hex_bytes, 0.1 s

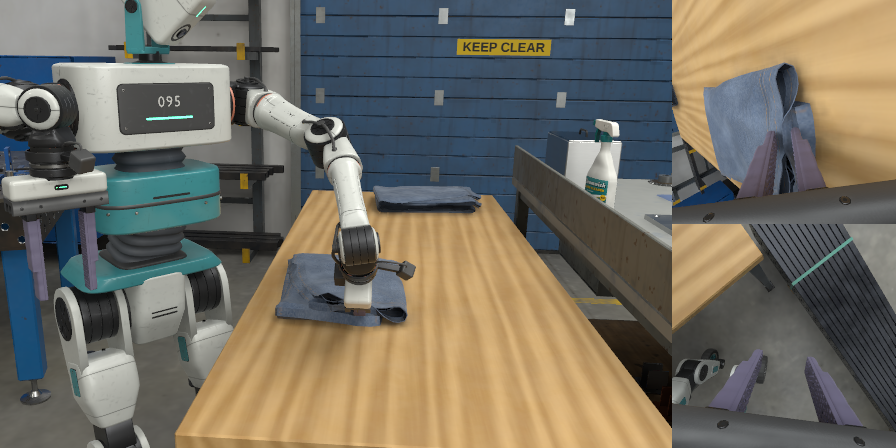R -393 328 863, 0 100 0, -76 0 -65, 58. L 55 478 1169, 5 69 72, -6 72 -69, 20. Base. Camera 517, 0 26 97, 100 -1 0

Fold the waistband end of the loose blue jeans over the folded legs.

8008008008008008008B28018337C678B802800D7C800800800
